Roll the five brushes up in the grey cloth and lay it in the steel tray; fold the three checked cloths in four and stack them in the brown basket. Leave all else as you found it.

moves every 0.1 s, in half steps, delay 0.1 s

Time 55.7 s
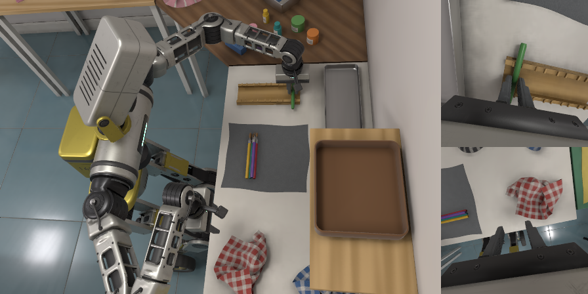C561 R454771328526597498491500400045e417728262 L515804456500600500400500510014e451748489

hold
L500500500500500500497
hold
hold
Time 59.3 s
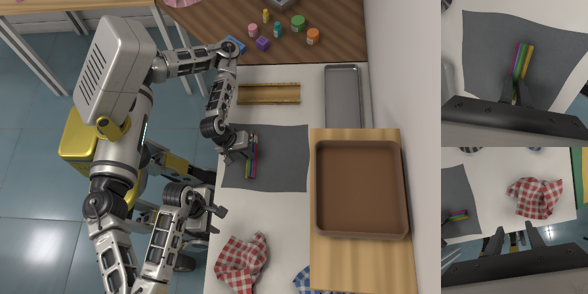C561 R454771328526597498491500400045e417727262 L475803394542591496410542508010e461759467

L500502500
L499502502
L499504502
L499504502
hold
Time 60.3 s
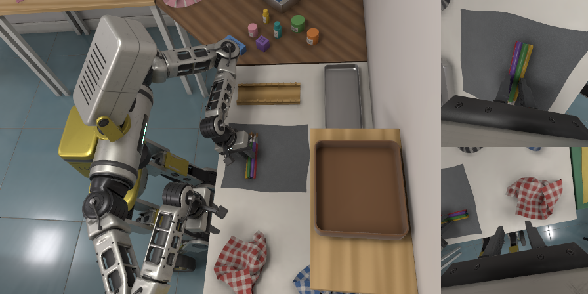C561 R454771328526597498491500400045e417727262 L475804394542591496410542508019e460759468

hold
hold
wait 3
L497496501
L496490500
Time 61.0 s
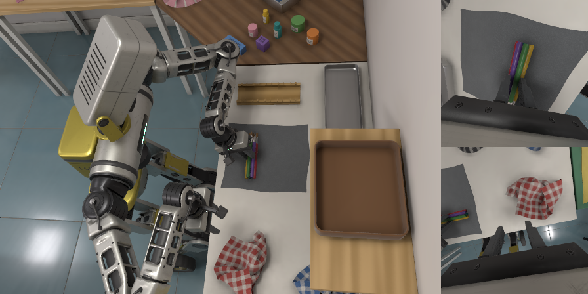C561 R454771328526597498491500400045e417727262 L475804394542591496410542508019e460759468

L493482500
L488478500
L488476500
L491476499
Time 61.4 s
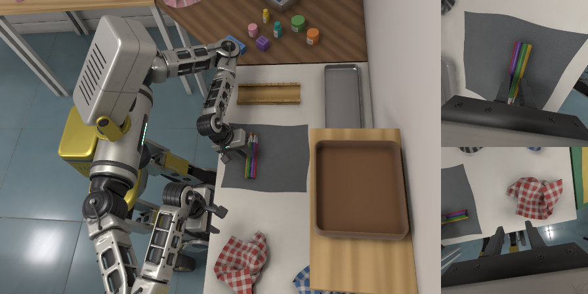C561 R454771328526597498491500400045e417727262 L472799394542591495410542508019e461758467

L493480500
L495486501
L497494501
hold
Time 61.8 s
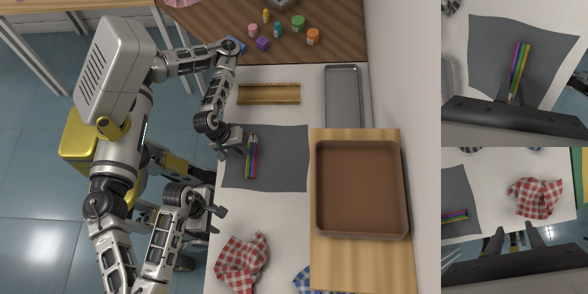C561 R454771328526597498491500400045e417727262 L471796394542591495410542508019e462757467

hold
R500502504500496500500 L499500502
R499504509499492502500 L498502503502500501500
R501510514499488502500 L496502507502500504500
R501514522498484503497 L495504509501500505500
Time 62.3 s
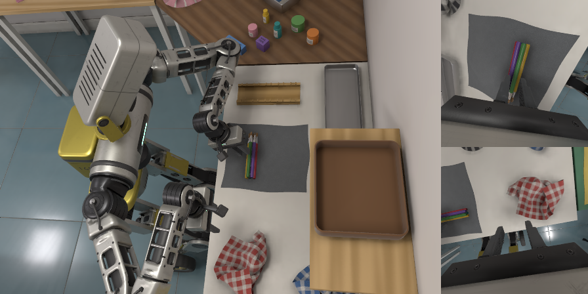C561 R453772329526597499494500400045e418727262 L471796394542591496410542508019e462756467

R500516528496476502500 L494504510500500507500
R501520533496472502500 L492504514500500507503
R501522538497468505500 L491504516499500509500
R500522539497468505500 L491504516501500510500
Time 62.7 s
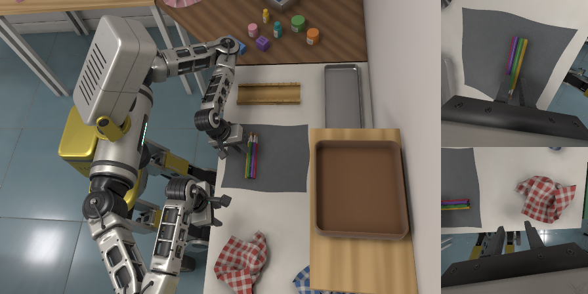C561 R454775335524597500510498401042e424728265 L469797397537593497408537509022e461756469

R500522539497468505500 L491506516501500510500
R501522538495468504496 L491506516502500508500
R501522538495466504500 L491506516502500508500
R501524538497466505497 L492504514499500509500
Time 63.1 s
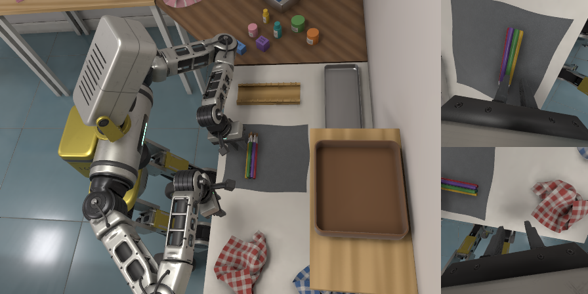C561 R454780344519598503534496406040e432730271 L467798400531595497405531509022e459756473

R501524538497468505500 L491504516499500509500
R500522539497468505500 L491504516501500510503
R501522538498468503500 L491504516501500510500
R501522538496468502500e529506533 L493504517502500508500
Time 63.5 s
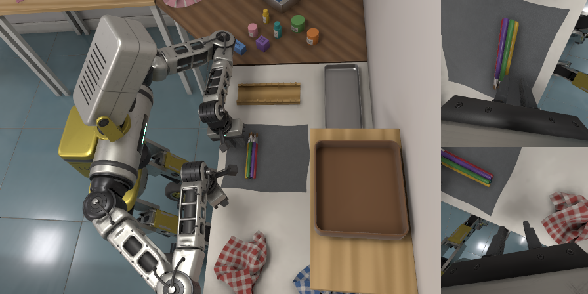C561 R454786353514599504559495420037e442734280 L465799404523597498403523509025e457756477

R501522538495468504500e532504537 L491504516502500508500
R501522538497468505496e529504538 L491506516501500510500
R499524537497468505500e525510536 L491506516501500510500
R501522538497466505500 L491504516501500510500
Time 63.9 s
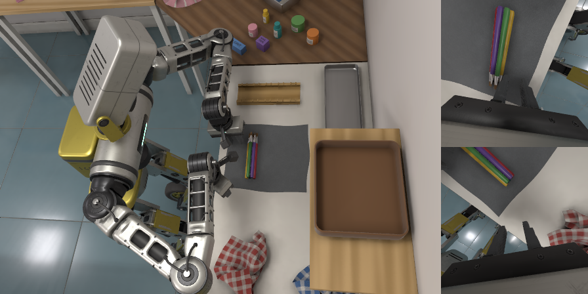C561 R454791361510599504577495437033e448735288 L463800407516599499402516509025e455756480

R501522538497466505500 L491504516499500509500
R499522537495468504500 L491504516499500509503
R499522537495468504500 L491504516502500508500
R501522538497468505496 L491504516502500508500
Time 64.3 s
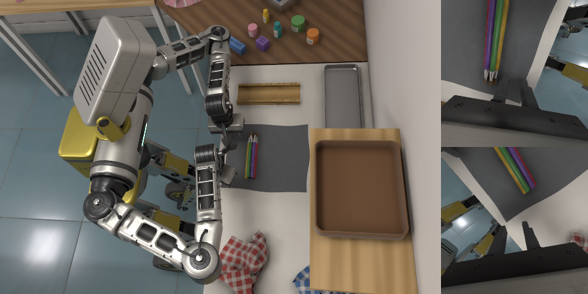C561 R454795369505600503590496456033e452737295 L461801410510599499401510509028e453756483

R502522536498470503500 L491504516502500508500
R501520533498470503500 L492504514502500508500
R500518528498474503500 L493504512500500507500
R500514523498480503500 L494502510500500507500
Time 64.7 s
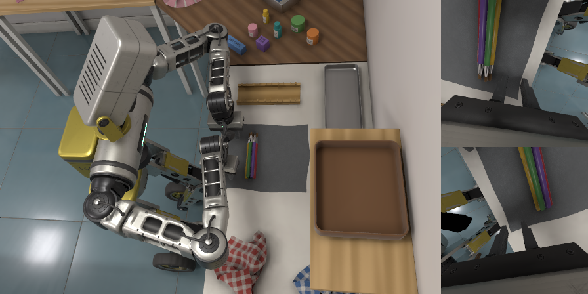C561 R455800377502600501598499478029e456740304 L460802414504600500401504510028e452756485

R500510516497486501500 L496502507
R501506510500492500500 L498502503
R500502504500496500500
hold
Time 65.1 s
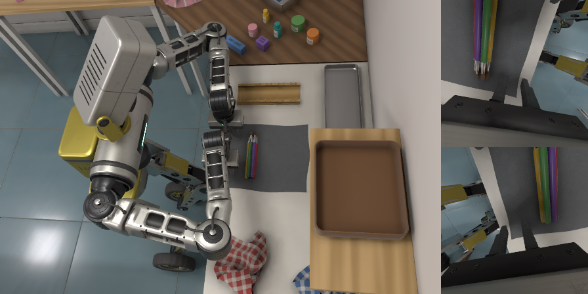C561 R455802380500600500599500490029e457741309 L459802415501600501400501510028e450756486

hold
hold
R502502501 L500502500499500502500
R502506501 L502506501
R503514499 L502512501
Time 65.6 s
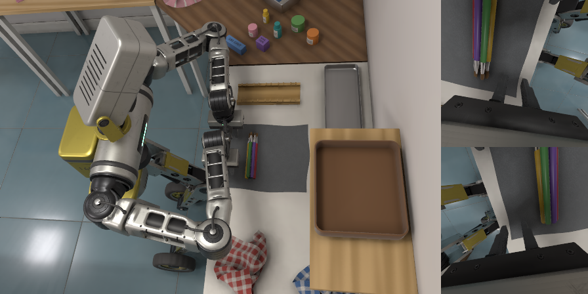C561 R455803381500600500600500490029e457741309 L459803415500600500400500510028e450756486

R503518499 L502516501
R503518499 L504518500
R503516499 L504518500
R503514499 L503514499499500502500
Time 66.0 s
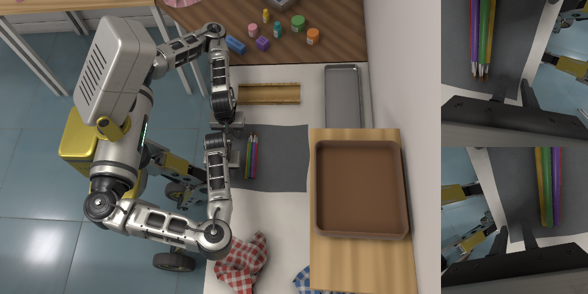C561 R455806381500600500600500490029e457743309 L459806415500600500400500510028e449757487

R502508501 L501508498
R500504500 L500504500
hold
R500500500
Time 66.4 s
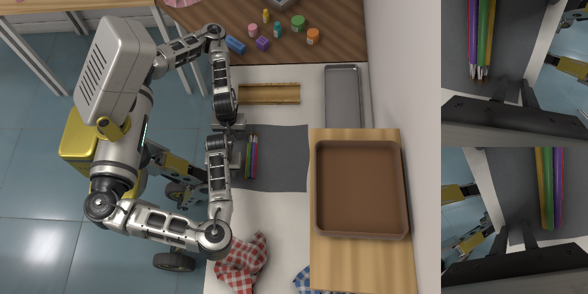C561 R456808381500600500600500490029e457744309 L460808415499600500400499510028e449758487

hold
hold
R500502500 L500502500
L500504500
R500504500 L500506500
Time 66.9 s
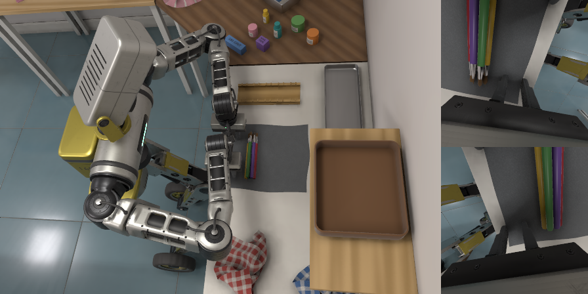C561 R456808380500600500600500490029e457744309 L460808415499600500400499510028e449758487

R500504500500500500497 L500506500
hold
R500504500500500500497 L500506500500500500496
L502506501
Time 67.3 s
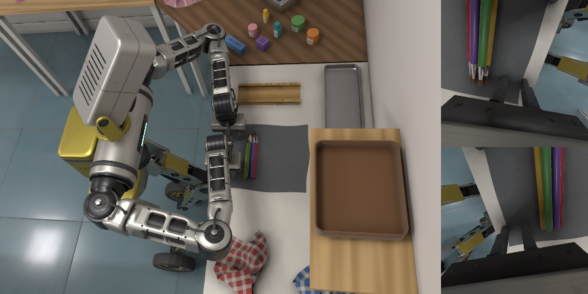C561 R456808381500600500600500490024e457744309 L460808415500600500400500510028e449758487

R503504499500500500496 L504506500500500500492
R505504499
R507504500500500500496 L505506499500500500490
L505504499
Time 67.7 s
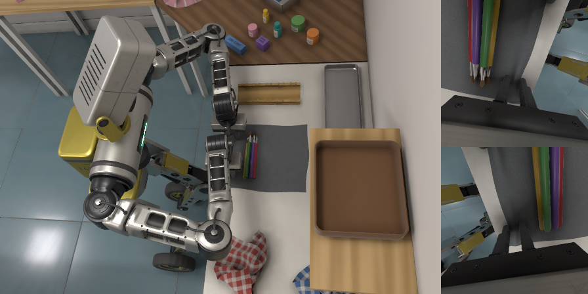C561 R456808380500600500600500490017e457744309 L460808415500600500400500510018e449758487

R505504499500500500497 L506504501500500500495
R507504500 L506506501
R507504500500500500496 L506506501500498500497
R505504499 L507504500
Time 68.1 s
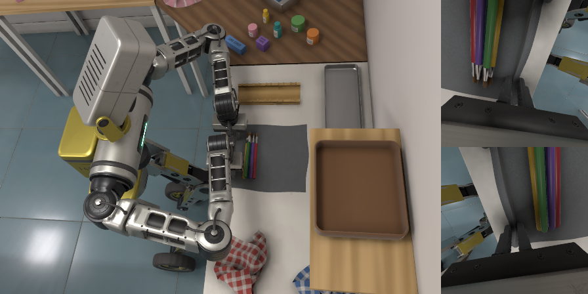C561 R457808381500600500600500491009e457744309 L461808415500600500400500510010e449758487

R505504499500500500497 L505504499502500501497
R505504499 L504506500
R505506499500500500497 L504506500500500500497
R507506500 L506506501
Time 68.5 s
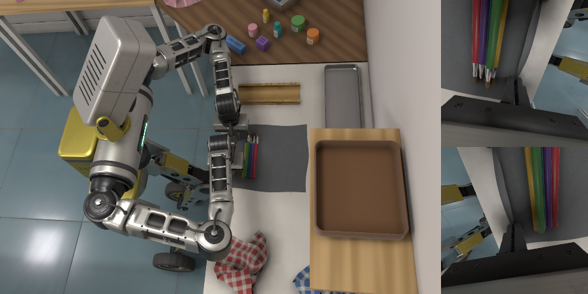C561 R458808380500600500600500491001e457744309 L462808415499600500400499510002e450758486

L506506501
R505506499 L504506500
hold
hold
hold
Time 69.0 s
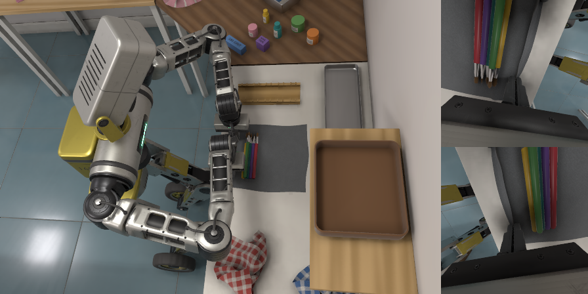C561 R458808380500600500600500491001e457744309 L462808415499600500400499510002e450758486

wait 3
R504502498 L503504499
R504500498 L503500499
R505496499499502502500 L504496500501500503500
R504490500500502504500 L504492500500500504500
R506486501500500507500 L504486500500500507500
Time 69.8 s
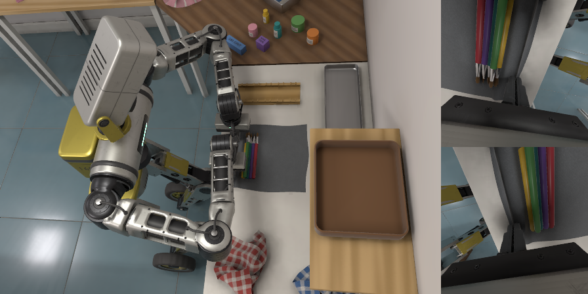C561 R459808380499600500599501490001e457744308 L463808415498600500400498510002e450758486

R507486500501500510500 L507484500501500510500
R508486498500500512500 L510484499502500513500
R511486497501500514500 L510486499501500514500
R512486500502500517500 L510486499502500517500
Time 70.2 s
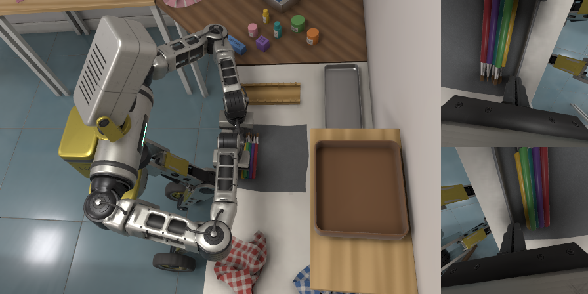C561 R461804380491600501599509490001e457743308 L465804415490600501401490510002e452757484

R513488498503502518500 L513488498502500517500
R513490498502502520500 L513490498502500517500
R514492499502500520500 L513490498502500520500
R514492499502498520500 L514492499503500523500e517486482
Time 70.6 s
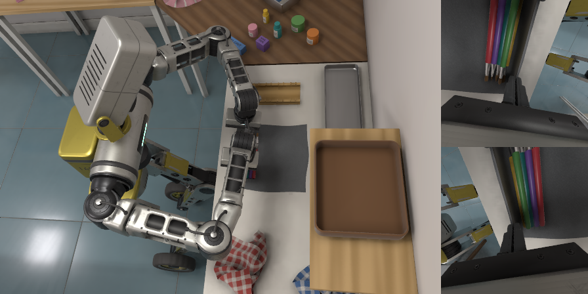C561 R464802380477597503597524490001e457744309 L467802415477597502403477509002e454756481

R514494499501500522500 L515496497503500523500e520476482
R515496497501500522500 L515498497502500520500e519478479
R515498497501500522500 L515498497502500520500e517482480
R514500499502500520500 L516498500501500522500e516488477
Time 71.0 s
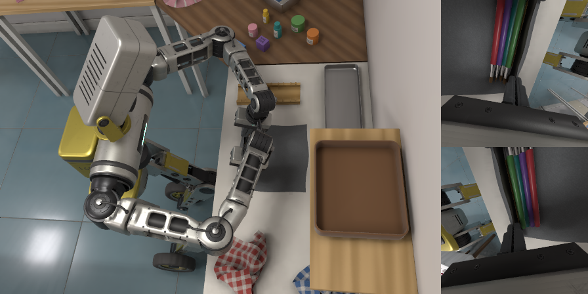C561 R467800379459591504591541491001e458746313 L471801414459591504409459509002e459751476

R516502500502500520500 L516500500501500522500e517488475
R517502498501500522500 L514502499502500520500e518484473
R515504497501500522500 L515504497502500520500e517484471
R514504499502500520500 L515506497502500520500e517486466
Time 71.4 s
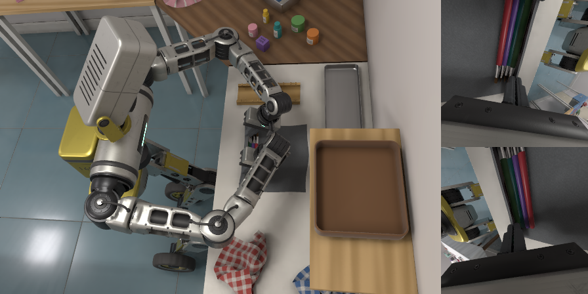C561 R470801379447584505584553491001e458748317 L474801414447584505416446508002e462749471

R514506499503500518500 L514506499502500517500e516486468
R513506498501500514500 L512504500501500514500e511494474
R508504498500500512500 L510504499502500513500e506498478
R505504499500500507500 L505504499501500510500e506498482
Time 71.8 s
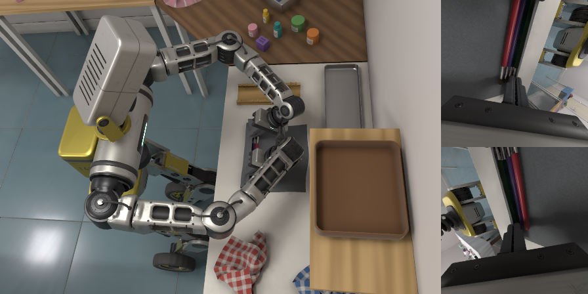C561 R473802379436577506577564492001e458750323 L477802414436577506424436508002e465746465

R503504499501500505500 L504502500501500505500
R502500501
hold
hold
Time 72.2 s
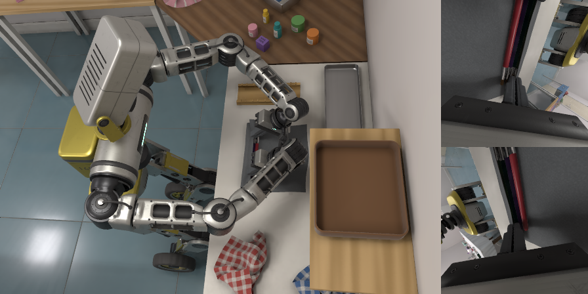C561 R474802379434575507574567493001e458751326 L478802414433574506426433507002e466746462

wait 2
R503500499
L503500499
R504500500498500499500 L507500500e504490493
R509498501 L510498499499500497500e502492497
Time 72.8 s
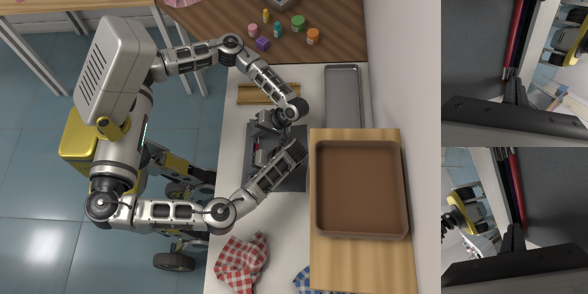C561 R474802379434575507574566493001e459751326 L478802414434574506426433507002e466746462

R512498500499500497500 L510496499e501494498
R513498498500500496500 L510498499500500496500
R513500498500500496500 L513500498499500495500
R512500500499500495500 L513500498499500495500
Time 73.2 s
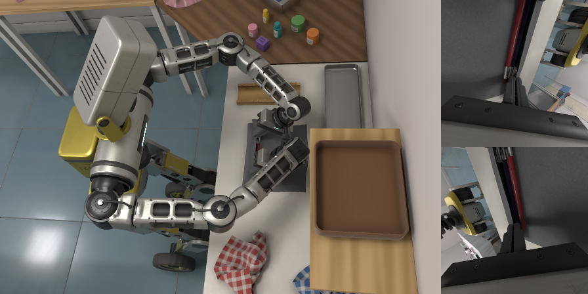C561 R477802378436577506576564492001e459750327 L480802413436576506424436507002e467745461

R513502501500500493500 L514502499500500493500
R514502499500500493500 L515502497501500491500
R513502498500500493500 L513502498500500493500
R510504499500500493500 L510502499500500493500
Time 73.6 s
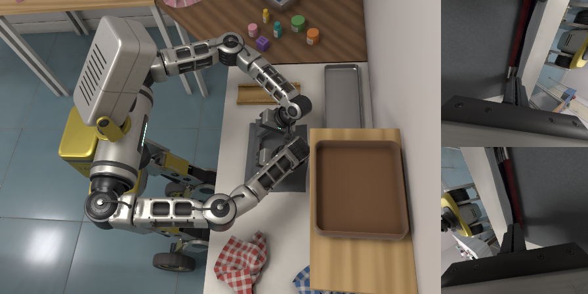C561 R480802378440580506580560492001e459749328 L484802413440580506420440507002e467744461

R507502500499500495500 L507502500
R505502499499500497500 L504502500499500497500
hold
hold
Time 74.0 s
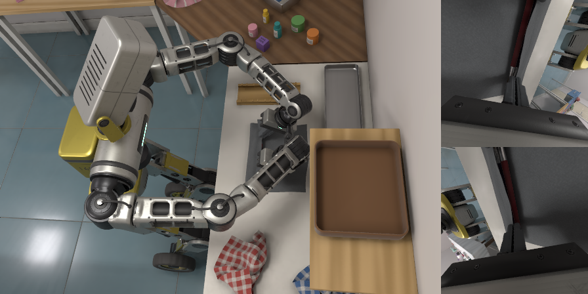C561 R481803378443582505581558492001e459748328 L485803413443582505419442508002e467743461

hold
hold
R500500500499500497500 L501500498499500497500
R500500500500500496510 L501500498500500496510
R502498501500500493508 L503500499500500493508
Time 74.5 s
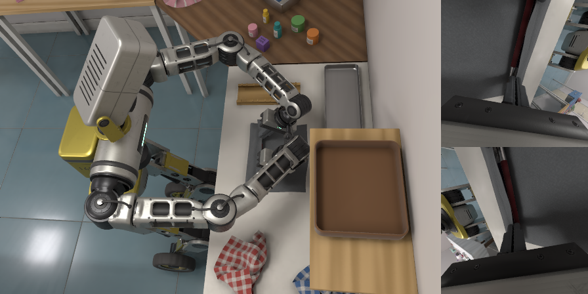C561 R481803378444582505582557492003e459748328 L485803413444582505418443508002e467743461

R504498500499500490506 L503500499499500490506
R503500499498500487500 L504498500498500487500
R503500499499500486508 L504498500498500487508
R504500500500500488500 L505500499498500487500
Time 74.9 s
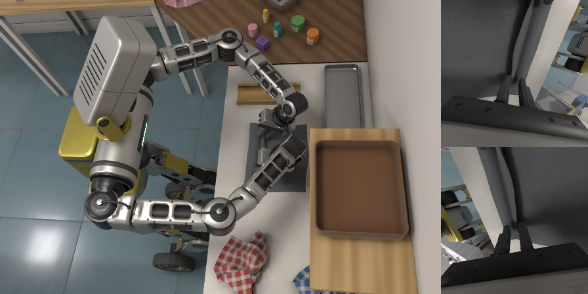C561 R482803378451587505586550491026e459747325 L486802413450587505414450508026e466742463

R504500500500500488500 L504500500500500488500
R503500499499500490500 L503500499499500490500
R501498498499500495500e501488494
R501500498 L501500498499500497500
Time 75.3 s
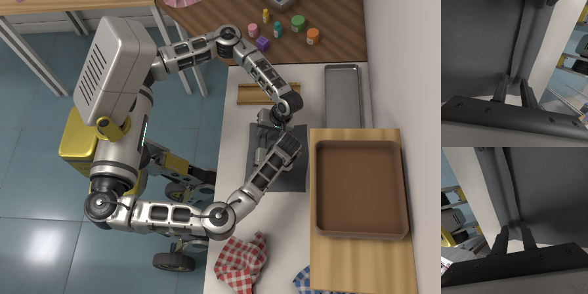C561 R483802378458591504590542491026e459746321 L486803413457590504410457509026e466741466

R500500500500500500503 L500500500501500498503
hold
hold
hold
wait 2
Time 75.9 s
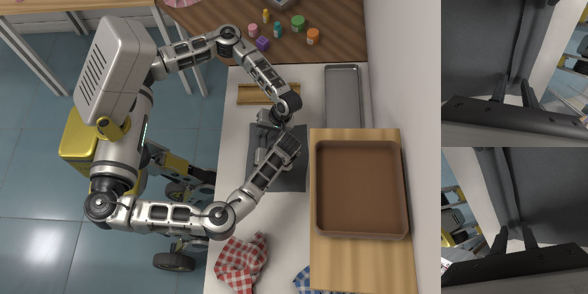C561 R483802378458591504590542491029e459745321 L486802413458591504410458509029e465741466

R503494499500500496500 L503494499499500497500
R504486498500502493500 L504486500499498495500
R502478489499504490500 L504480498501496491500
R498472483497506489500 L502480497502492489505
R495468474496510486500 L501478494503484488500
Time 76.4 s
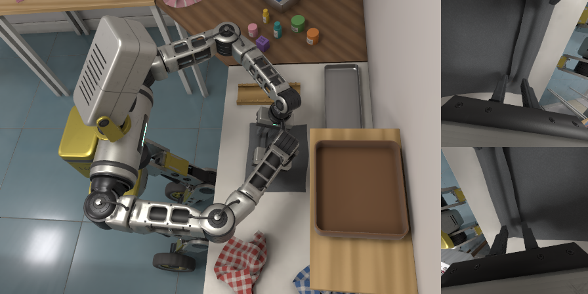C561 R483799376464593504592537489029e459742316 L487799412463593503407463507029e465739468

R491466464496516484500 L500478493504480486505
R484470456496520484500 L496486491504476486500
R480474451495522485500 L493492489505472487506e495484513
R478478450495522485500 L492496490505468487500e496482511
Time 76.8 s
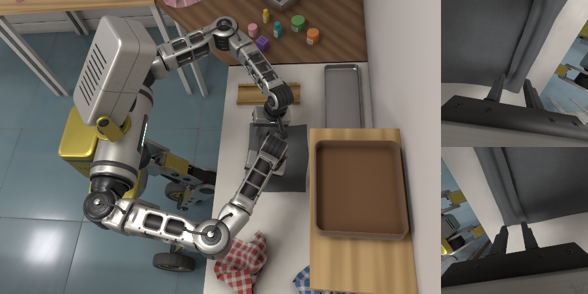C561 R481793370474597505594526478029e457738306 L487796411471596501404471493039e464737471

R477476447495522485500 L492496490504468489506e495488509
R477476447494524487500 L490496489506470490500
R477476447494524487500 L490496489506470490505
R476478449494524487500e466476450 L490496489504470489500
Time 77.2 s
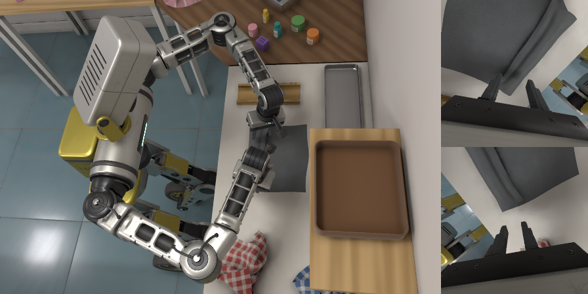C561 R476788358486599504591514461029e450734292 L485795409480598500407481469051e463734473

R478478450494522487500 L492496490504468489505
R479478453495522488500 L490498489504468489500
R480480456497522489503 L489500487503468490505
R481484461499520490500 L489500487502468492500
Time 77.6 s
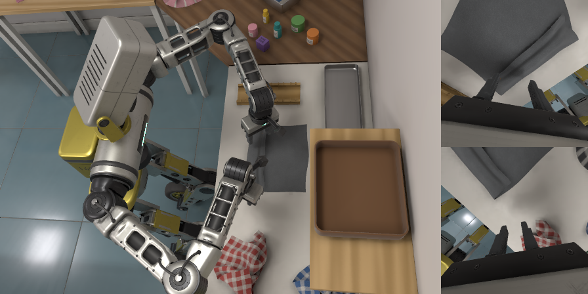C561 R471783347497600502584503445029e442730281 L483794406489599499416490447061e463732474

R482484467498520492500 L490502485501468491505
R483486469499520495500 L488504484501468491500
R484486472501520494504 L487504483500468493505
R484488472501520494500 L489504482498468492500
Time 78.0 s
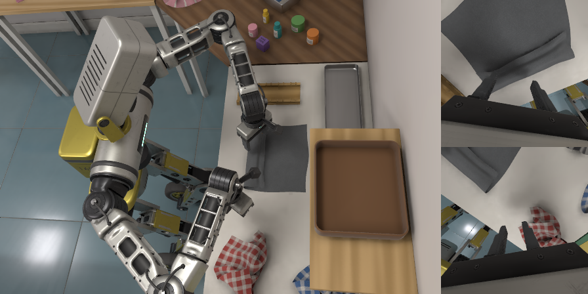C561 R467779339505600501573497431036e433728272 L480795403497600499433497426076e463732472

R486488473501518494500 L489506482497468494505
R486488473500518496500 L487506483497468494500e504496489
R484488472500520496505 L487506483500468493505e505492491
R484486472501520494500 L489504482498468492500
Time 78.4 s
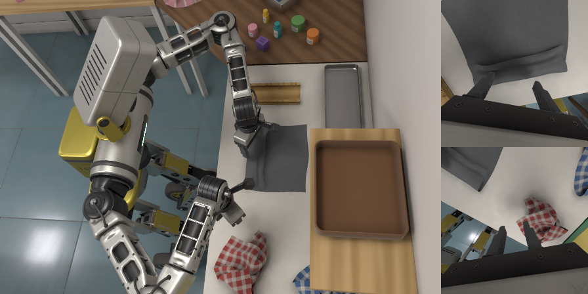C561 R464776334509600501563495423036e428727268 L478796399502600497450498413081e464732471

R484486472501518494500 L489504482498468492505
R486488473501518494500 L488504484500468493500
R485490475501518494504 L489504487500470493504
R487490479500516496500 L491504488499474495500
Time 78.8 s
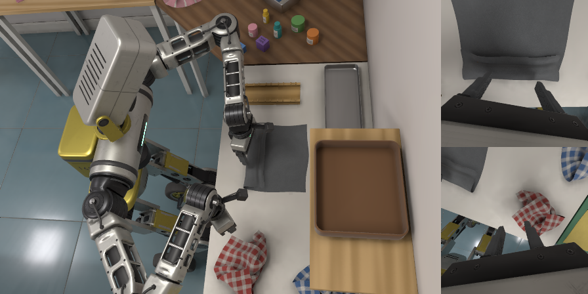C561 R461773327514599500551493414041e420727263 L475797395509600497472500404091e465732468

R489492482499512497500 L493504489498480496500
R494494487499508497500 L495502493499486497500
R496496491501506498500 L496500495499490497500
hold
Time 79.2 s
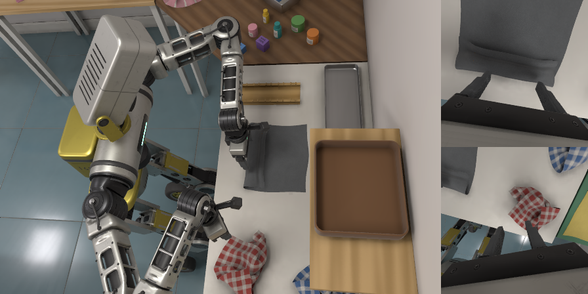C561 R458772323517598499542491410045e415727261 L474797393513599498488500401095e466732466

hold
hold
R502502504498498499500 L503500502500504500500
R507504508498496499500 L507500504503508499496
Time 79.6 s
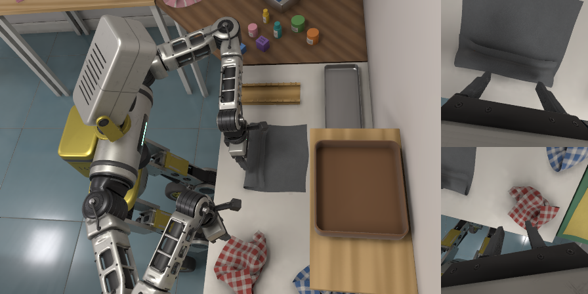C561 R458771323517598499541492409045e414727261 L473797393514599498490500400095e466732465

R513508517497492501500 L512500507503512499500
R519510523496488500497 L516498509503518499495
R527514530497484498500 L521496512504524498500
R530518536497480498500 L524496514504528498494
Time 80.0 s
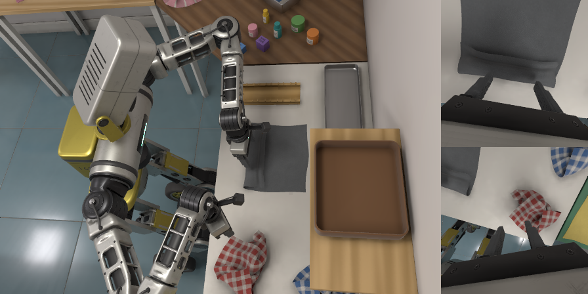C561 R461773327518598498547489413042e422727264 L476797395514599499478502402086e466732467

R533520538495480497500 L528496516505530499500
R534518541495480497500e546496532 L529496517506532497495e496488511
R534518541497478498500 L529496517505532496500e495490509
R534518541495478497497 L527496518506532497494e494490515
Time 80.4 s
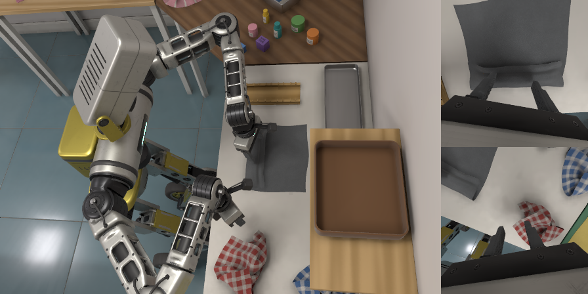C561 R469778336520598497560485421042e432727271 L482796398516599499456506410075e464730470

R534520541495478497500 L527496518506534497500
R534520541495478497500 L529496517506534497495
R534518541495478497500 L529496517504532498500
R534518541495478497500 L528496516505532499494
